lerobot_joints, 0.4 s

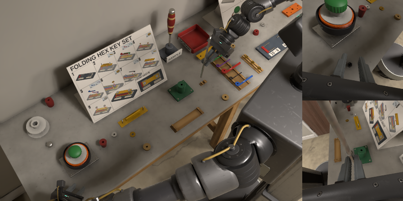R joints 70 65 -105 119 -20 4 -124, 427 -219 194, 19 74 -64, 97 -25 0, 8. L joints 62 56 -123 47 3 57 -127, 508 519 58, 24 -66 -71, -94 -34 0, 28. Torso joints 852. Camera 56 629 1359, 32 -40 -86, -78 -63 0
{"right_j1.pos": 70.1, "right_j2.pos": 65.5, "right_j3.pos": -105.2, "right_j4.pos": 118.6, "right_j5.pos": -20.1, "right_j6.pos": 4.0, "right_j7.pos": -124.5, "right_grip.pos": 7, "left_j1.pos": 61.7, "left_j2.pos": 55.9, "left_j3.pos": -123.4, "left_j4.pos": 46.7, "left_j5.pos": 3.1, "left_j6.pos": 57.0, "left_j7.pos": -127.5, "left_grip.pos": 25, "t1.pos": 852.3}

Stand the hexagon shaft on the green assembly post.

{"right_j1.pos": 70.2, "right_j2.pos": 61.4, "right_j3.pos": -104.3, "right_j4.pos": 117.0, "right_j5.pos": -20.5, "right_j6.pos": 2.4, "right_j7.pos": -122.2, "right_grip.pos": 0, "left_j1.pos": 61.6, "left_j2.pos": 55.8, "left_j3.pos": -123.4, "left_j4.pos": 46.4, "left_j5.pos": 3.1, "left_j6.pos": 57.1, "left_j7.pos": -127.4, "left_grip.pos": 25, "t1.pos": 852.4}
